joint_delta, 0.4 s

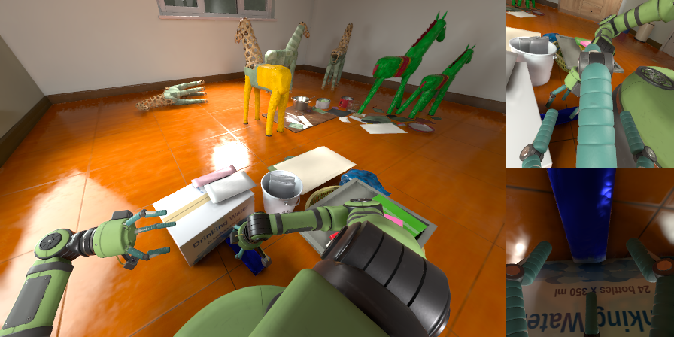R joints 5 59 -40 129 27 -74 26, 376 -251 69, 38 1 -93, -46 87 -18, 88. L joints 45 10 -37 67 119 -92 -35, 438 -67 303, -49 -87 -6, -65 32 69, 90. Torso joints 24. Head -43 39. Camera 112 -59 704, 56 -53 -63, -68 -73 0

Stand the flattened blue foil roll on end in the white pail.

R496482488463481526489500 E500500
